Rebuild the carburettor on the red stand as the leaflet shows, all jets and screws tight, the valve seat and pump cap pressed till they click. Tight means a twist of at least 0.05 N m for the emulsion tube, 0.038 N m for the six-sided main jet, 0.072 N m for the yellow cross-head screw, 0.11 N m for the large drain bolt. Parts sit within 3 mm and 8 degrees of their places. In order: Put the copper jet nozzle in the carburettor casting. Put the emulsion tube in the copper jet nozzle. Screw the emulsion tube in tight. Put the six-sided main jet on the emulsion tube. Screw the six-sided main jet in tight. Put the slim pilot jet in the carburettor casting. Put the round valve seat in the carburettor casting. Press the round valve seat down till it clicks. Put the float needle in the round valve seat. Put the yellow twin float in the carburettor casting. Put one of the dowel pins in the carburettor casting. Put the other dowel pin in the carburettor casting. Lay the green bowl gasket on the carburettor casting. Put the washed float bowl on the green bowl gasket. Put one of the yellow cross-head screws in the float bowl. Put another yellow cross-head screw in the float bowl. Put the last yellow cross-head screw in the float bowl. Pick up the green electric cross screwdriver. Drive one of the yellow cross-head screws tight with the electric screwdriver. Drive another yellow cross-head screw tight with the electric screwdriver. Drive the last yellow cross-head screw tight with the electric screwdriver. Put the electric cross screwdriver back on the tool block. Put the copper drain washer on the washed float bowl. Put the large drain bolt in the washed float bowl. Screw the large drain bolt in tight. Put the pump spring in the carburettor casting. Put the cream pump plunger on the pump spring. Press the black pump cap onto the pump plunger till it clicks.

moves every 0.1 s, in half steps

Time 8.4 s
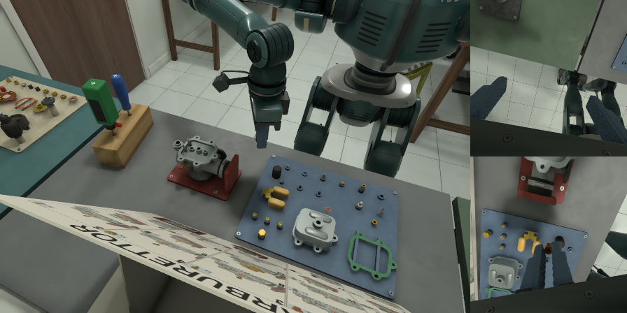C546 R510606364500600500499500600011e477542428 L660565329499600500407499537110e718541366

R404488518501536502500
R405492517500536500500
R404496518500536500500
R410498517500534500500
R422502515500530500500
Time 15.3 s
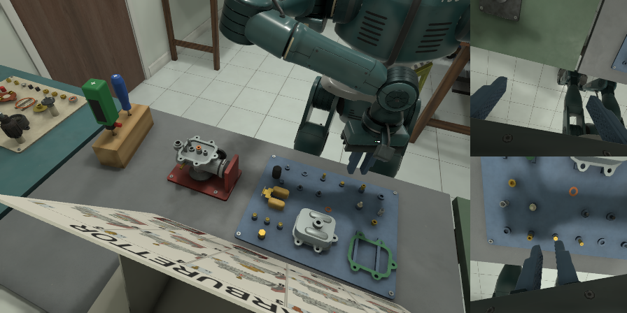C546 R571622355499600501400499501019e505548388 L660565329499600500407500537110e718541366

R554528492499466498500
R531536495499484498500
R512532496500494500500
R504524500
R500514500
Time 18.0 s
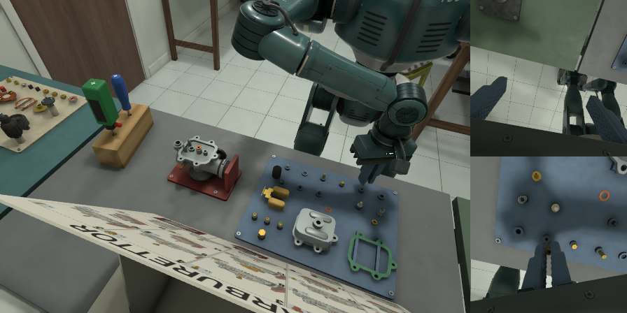C546 R575627355500600500400500494008e509552385 L660565329499600500407499537110e718541366

R436440511501508502500
R411464515500512500500e433472557
R396474517500514500500
R395474518500514500500
R396476517503514501500
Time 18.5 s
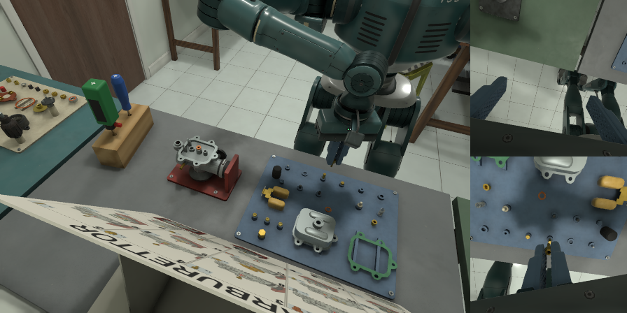C546 R551615358501600500400501505008e491545401 L660565329499600500407499537110e718541366

R396478517501514502500
R396476516501514502500
R395476518501514502500e459492577
R396476517501514502500
R396478517500514500500
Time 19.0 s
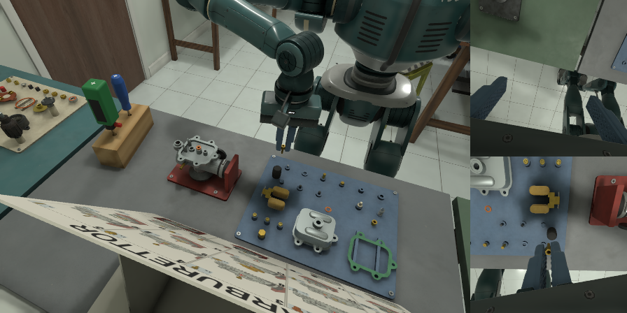C546 R523609363500600501402500518008e478544422 L660565329499600500407499537110e718541366

R396482516500514500500
R396486516501514502500
R392490518501514502500
R394494517501514502500e490504550
R400498516501514502500e493504539
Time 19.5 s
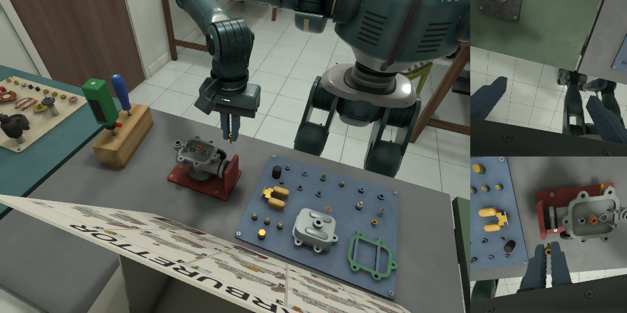C546 R494605368501600501405500531008e473546439 L660565330499600500407499537110e718541366

R411500515499512503500e495506534
R432508513498510501500
R454514508500506500500
R477520503
R493520499
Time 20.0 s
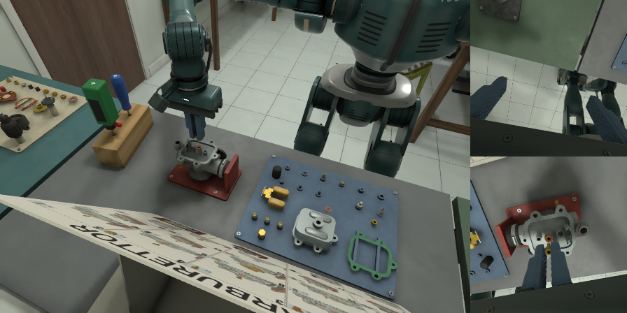C546 R478608370500600501407500538008e472548444 L660565329499600500407499537110e718541366

R500514500
hold
hold
hold
R500502500500502500500
R502506499
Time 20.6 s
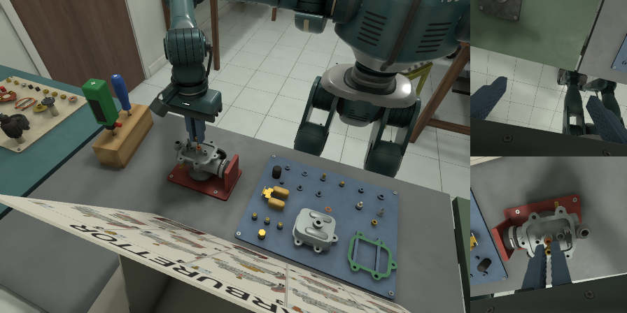C546 R478610370500600501408500538008e472549444 L660565329499600500407500537110e718541366

R502508499
R500506500
R500506500
R500506500
R500506500
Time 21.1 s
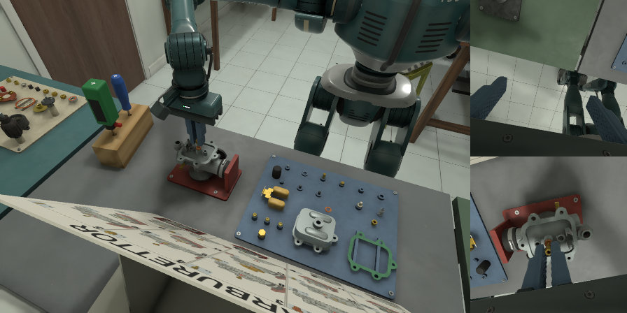C546 R478612370500600501408500538008e472549444 L660565329499600500407500537110e718541366

R500506500
R500506500
R500506500
R500508500
R500508500
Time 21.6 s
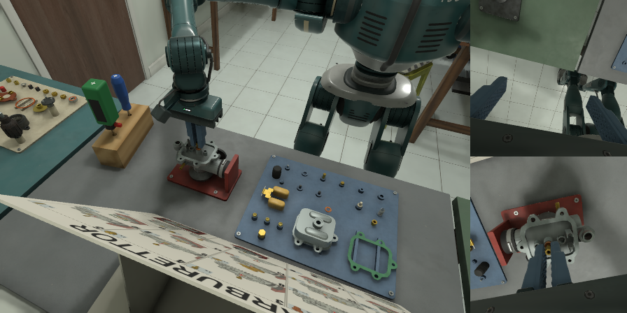C546 R478613370500600501408500538008e472550444 L660565329499600500407500537110e718541366

R500506500
R500506500
hold
hold
R500504500500548500500
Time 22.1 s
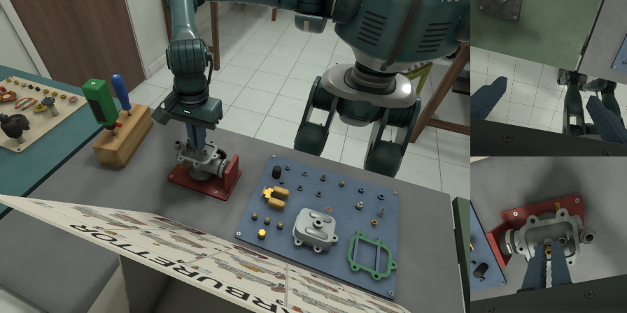C546 R478614370500600501408500538008e472550444 L660565330499600500407499537110e718541366

R500504500500594500500
R500504500500610500500e501494497
R500504500500612500500
R500504500500614500500
R500504500500612500500
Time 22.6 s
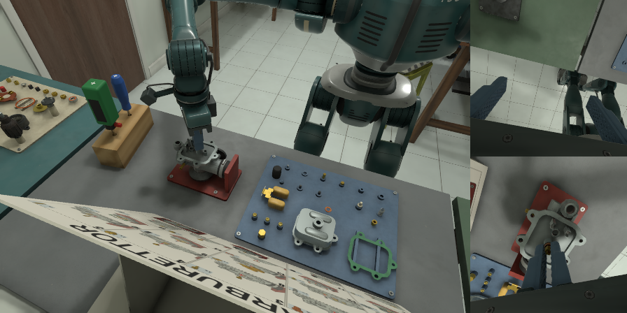C546 R478614370500600501480499598008e472550443 L660565330499600500407499537110e718541366

R500504500500612500500
R500504500500610500500e501494497
R500504500500612500500
R500504500500612500500
R500504500500610500500
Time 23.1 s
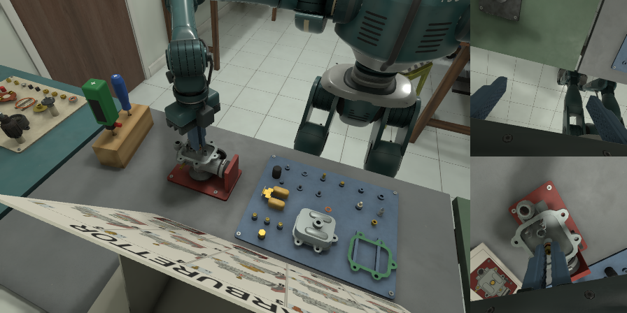C546 R478614370500600501574499567008e472549443 L660565330499600500407499537110e718541366

R500504500500612500500e501496497
R500504500500614500500
R500504500500612500500
R500504500500612500500
R500504500500612500500e500498500
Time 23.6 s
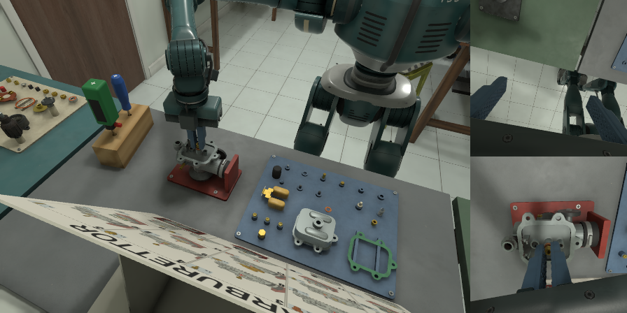C546 R478615370500600501595500469008e472549443 L660565330499600500407499537110e718541366

R500504500500612500500
R500504500500612500500
R500504500500614500500e501496497
R500504500500612500500
R500504500500610500500
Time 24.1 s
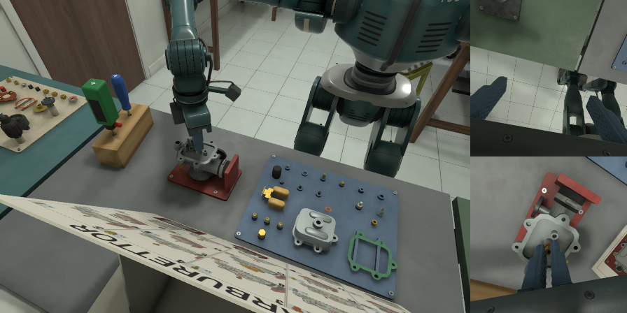C546 R478615370500600501521501402008e472548443 L660565330499600500407499537110e718541366

R500504500500612500500
R500504500500614500500e501496497
R500504500500612500500
R500504500500612500500
R500504500500604500500
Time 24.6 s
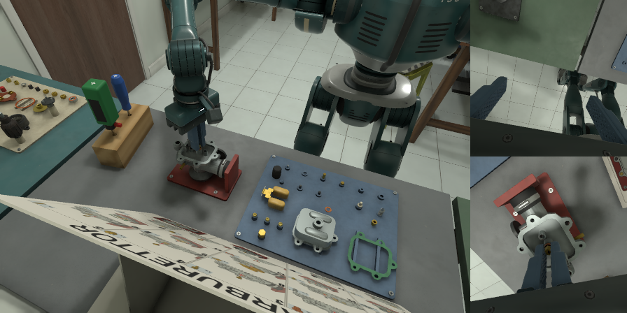C546 R478615370500600501425501434008e472548443 L660565330499600500407499537110e718541366

R500504500500564500500
R500502500500524500500
hold
hold
R500504500500500500510
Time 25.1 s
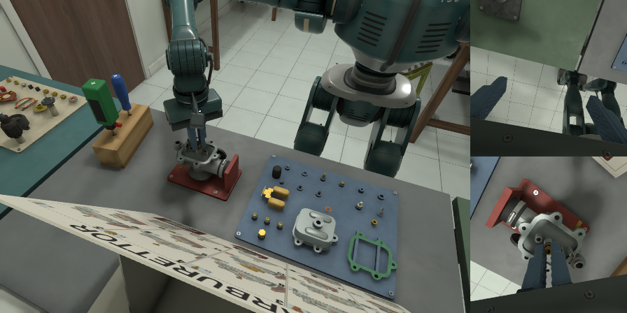C546 R478615370500600501409500458008e472548443 L660565330499600500407499537110e718541366

R500504500500500500506
hold
R500498500
R500498500500492500500
R500498500500452500500e501494497
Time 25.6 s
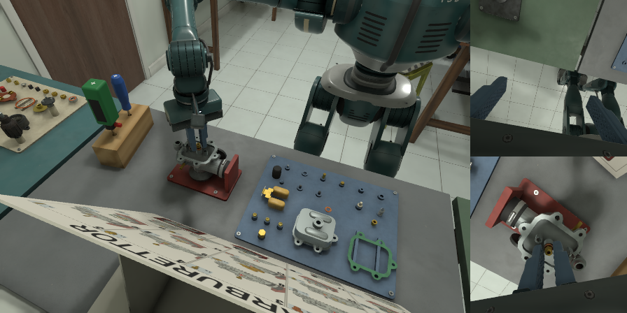C546 R478615370500600501410500456014e472548443 L660565329499600500407499537110e718541366

R500498500500408500500
R502498499499388498500
R500500500500384500500
R500500500500386500500e500500500
R500500500500384500500
